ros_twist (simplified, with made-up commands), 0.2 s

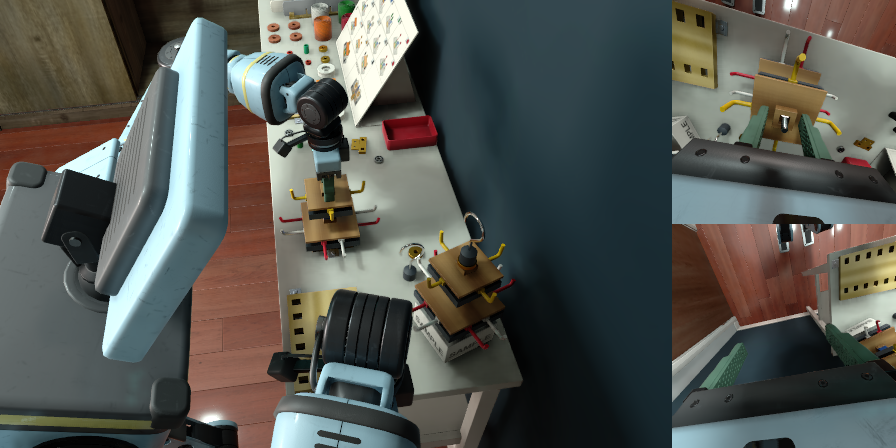R 388 -189 1182, 0 0 -100, 0 100 0, 110. L 403 389 1001, 0 0 -100, 0 100 0, 44. Base. Camera 342 -451 1837, 6 66 -75, 99 -13 -3

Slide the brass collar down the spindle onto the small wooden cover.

right_twist: {linear: {x: 0.000, y: 0.000, z: 0.000}, angular: {x: 0.00, y: 0.00, z: 0.00}}
right_gripper: {position: 0.110}
left_twist: {linear: {x: 0.000, y: 0.000, z: 0.069}, angular: {x: 0.00, y: 0.00, z: 0.00}}
left_gripper: {position: 0.044}
cmd_vel: {linear: {x: 0.000, y: 0.000}, angular: {z: 0.00}}
